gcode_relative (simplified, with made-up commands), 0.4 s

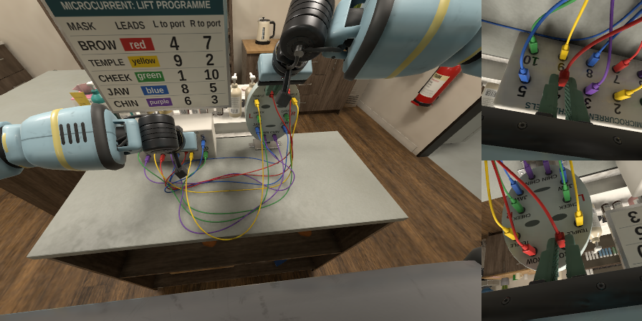R 617 -140 281, 65 1 -76, -1 100 0, 11. L 591 137 112, 65 1 -76, -1 100 0, 11. Base. Camera 163 -8 486, 68 -7 -73, -10 -100 0

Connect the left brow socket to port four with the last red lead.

T1 G91 G1 X19.9 Y-0.7 Z-3.0 A0.0 B0.0 C0.0 S0.0
T2 G91 G1 X20.5 Y0.4 Z-4.2 A0.0 B0.0 C0.0 S0.0
